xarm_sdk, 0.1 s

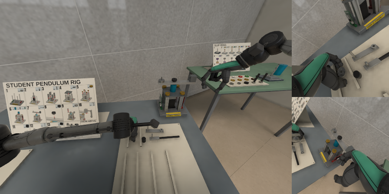R 636 -249 973, -13 14 -98, 73 69 0, 38, tips 15 20 124, 24 73 126, 6 73 125, -9 40 66, -22 39 59. L 487 109 783, 0 0 -100, -98 -17 0, 44, tips 14 -16 125, 24 -75 125, 6 -76 125, -10 -40 66, -21 -39 60. Base. Head 6 21. Camera 202 10 1210, 82 10 -57, 10 -99 -3
right.set_servo_cartesian([635.9, -248.9, 973.3, -179.9, -11.0, 133.3])
right.set_gripper_position(336)
right.move_thumb(14.8, 20.3, 124.1)
right.move_index(23.7, 73.3, 125.5)
right.move_middle(6.2, 73.2, 125.2)
right.move_ring(-9.5, 40.4, 65.6)
right.move_little(-21.6, 39.2, 59.3)
left.set_servo_cartesian([486.7, 109.4, 783.4, 179.8, -0.1, -80.0])
left.set_gripper_position(392)
left.move_thumb(14.1, -16.5, 124.5)
left.move_index(24.1, -75.4, 125.1)
left.move_middle(6.2, -76.1, 125.0)
left.move_ring(-9.6, -40.1, 65.6)
left.move_little(-21.4, -39.3, 59.6)
base.move(0.0, 0.0, 0.0)
head.move(6.1, 20.7)

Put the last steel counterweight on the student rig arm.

right.set_servo_cartesian([636.3, -248.8, 973.2, -179.9, -11.0, 133.3])
right.set_gripper_position(334)
right.move_thumb(15.5, 20.5, 124.1)
right.move_index(23.2, 74.0, 125.6)
right.move_middle(6.2, 73.2, 125.3)
right.move_ring(-9.5, 40.5, 65.7)
right.move_little(-21.4, 39.5, 59.0)
left.set_servo_cartesian([486.2, 109.6, 781.0, 179.8, -0.1, -80.2])
left.set_gripper_position(225)
left.move_thumb(14.8, -21.0, 124.5)
left.move_index(24.1, -71.4, 125.1)
left.move_middle(6.2, -71.1, 125.0)
left.move_ring(-9.6, -40.2, 65.8)
left.move_little(-21.2, -39.0, 59.3)
